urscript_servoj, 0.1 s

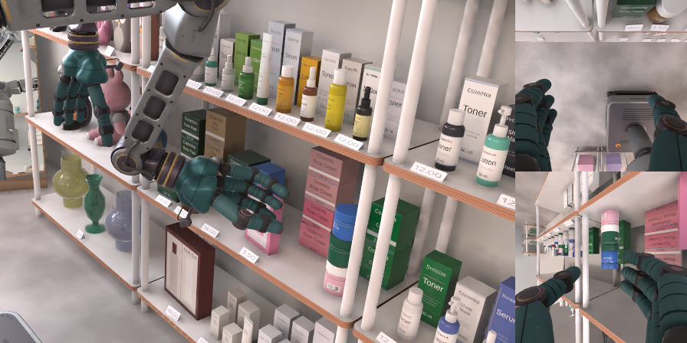R joints 12 71 6 117 39 -95 -104, 711 -350 220, 67 -66 -34, 70 71 0, 88, tips 0 -60 232, 37 57 235, 0 57 234, -37 56 235. L joints -3 40 -22 112 -12 25 87, 602 328 254, 0 -1 -100, 0 -100 1, 202, tips 0 120 232, 37 -117 235, 0 -117 235, -37 -117 235. Torso joints 30. Camera -141 -1132 798, 66 65 -38, 72 -69 8
servoj([0.2010, 1.2444, 0.1103, 2.0432, 0.6745, -1.6550, -1.8084]) # right
rq_move(144) # right
set_thumb([0.000, -0.060, 0.232]) # right
set_index([0.037, 0.057, 0.235]) # right
set_middle([0.000, 0.057, 0.234]) # right
set_ring([-0.037, 0.056, 0.235]) # right
servoj([-0.0522, 0.6981, -0.3816, 1.9589, -0.2162, 0.4434, 1.5246]) # left
rq_move(0) # left
set_thumb([0.000, 0.120, 0.232]) # left
set_index([0.037, -0.117, 0.235]) # left
set_middle([0.000, -0.117, 0.235]) # left
set_ring([-0.037, -0.117, 0.235]) # left
set_torso([0.030])

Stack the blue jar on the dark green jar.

halt
